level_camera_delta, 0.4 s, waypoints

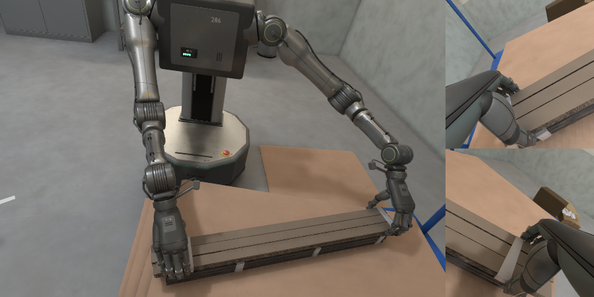R -35 751 406, 14 99 2, 24 -1 -97, 92, tips 18 1 148, 25 111 149, 5 111 149, -15 111 145, -33 111 128. L 670 748 583, -11 99 -5, -24 2 97, 92, tips 18 0 148, 25 -110 150, 4 -110 150, -15 -111 144, -32 -109 129. Camera 1125, 7 63 77, 99 -12 0

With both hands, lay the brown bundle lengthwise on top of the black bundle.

R500501500500501500501t500499500i500501500m500501500r500501500l500499500 L500503500500500500501t500501500i500499500m500499500r500499500l500500500
